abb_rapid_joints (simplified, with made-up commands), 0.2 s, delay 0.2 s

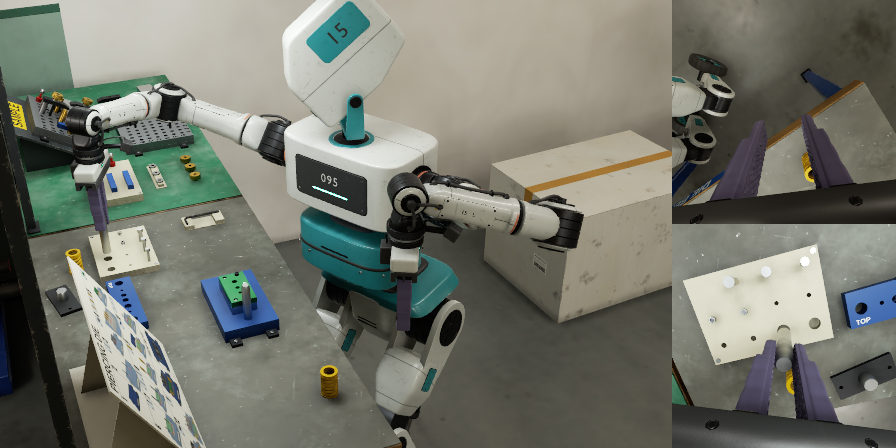R joints 127 71 -114 89 -79 102 -112, 436 -464 969, 0 0 -100, 78 63 0, 19. L joints 139 72 -111 114 114 -108 -14, 350 349 1018, 0 0 -100, 84 55 1, 39. Torso joints 271. Base. Camera 1433 1108 1994, -66 -56 -51, -64 77 -2
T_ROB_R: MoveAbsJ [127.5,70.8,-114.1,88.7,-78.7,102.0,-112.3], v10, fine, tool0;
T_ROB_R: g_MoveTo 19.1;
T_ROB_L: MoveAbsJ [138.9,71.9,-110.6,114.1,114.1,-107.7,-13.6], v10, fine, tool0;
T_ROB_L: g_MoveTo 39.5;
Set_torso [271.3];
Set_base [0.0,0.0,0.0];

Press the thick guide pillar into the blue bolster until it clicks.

T_ROB_R: MoveAbsJ [130.4,68.6,-111.1,97.5,-73.8,104.9,-100.4], v300, fine, tool0;
T_ROB_R: g_MoveTo 0.0;
Set_base [-0.1,0.0,0.0];
